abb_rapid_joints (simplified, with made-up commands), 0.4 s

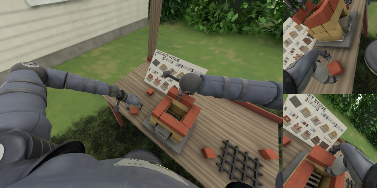R joints 88 38 -95 123 51 -100 112, 485 -144 1027, -1 -1 -100, 88 -48 0, 42, tips 15 19 124, 24 76 125, 6 76 125, -10 43 56, -22 42 51. L joints 85 49 -123 110 83 -20 -15, 430 133 862, 0 0 -100, -29 96 0, 65, tips 15 -7 124, 24 -87 126, 6 -88 126, -10 -40 66, -21 -39 60. Torso joints 764. Base. Camera 123 15 1467, 59 12 -80, 21 -98 0
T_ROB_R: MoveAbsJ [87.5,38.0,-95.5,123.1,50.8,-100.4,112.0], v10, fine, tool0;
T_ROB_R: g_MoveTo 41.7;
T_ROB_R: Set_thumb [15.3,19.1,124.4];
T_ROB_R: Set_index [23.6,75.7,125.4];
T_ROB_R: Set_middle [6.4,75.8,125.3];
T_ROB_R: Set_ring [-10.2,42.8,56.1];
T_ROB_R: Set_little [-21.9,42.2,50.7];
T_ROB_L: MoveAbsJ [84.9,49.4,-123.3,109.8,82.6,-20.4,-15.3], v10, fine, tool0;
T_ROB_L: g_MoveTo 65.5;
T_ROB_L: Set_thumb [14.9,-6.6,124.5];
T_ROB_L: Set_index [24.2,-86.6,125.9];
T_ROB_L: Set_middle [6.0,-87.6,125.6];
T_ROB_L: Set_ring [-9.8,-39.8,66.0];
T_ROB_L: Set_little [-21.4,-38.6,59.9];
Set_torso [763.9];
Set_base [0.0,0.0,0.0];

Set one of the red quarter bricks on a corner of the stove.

T_ROB_R: MoveAbsJ [84.8,37.5,-98.6,122.2,46.7,-98.1,113.8], v100, fine, tool0;
T_ROB_R: g_MoveTo 26.4;
T_ROB_R: Set_thumb [18.3,56.1,111.5];
T_ROB_R: Set_index [21.7,55.6,120.4];
T_ROB_R: Set_middle [5.7,56.7,119.2];
T_ROB_R: Set_ring [-10.4,43.0,56.1];
T_ROB_R: Set_little [-21.3,41.4,51.2];
T_ROB_L: MoveAbsJ [80.9,47.5,-123.8,106.1,81.2,-17.4,-16.2], v100, fine, tool0;
T_ROB_L: g_MoveTo 42.8;
T_ROB_L: Set_thumb [14.9,-18.6,124.5];
T_ROB_L: Set_index [24.2,-76.6,125.9];
T_ROB_L: Set_middle [6.0,-75.6,125.6];
T_ROB_L: Set_ring [-9.8,-39.9,65.8];
T_ROB_L: Set_little [-21.2,-38.6,59.9];
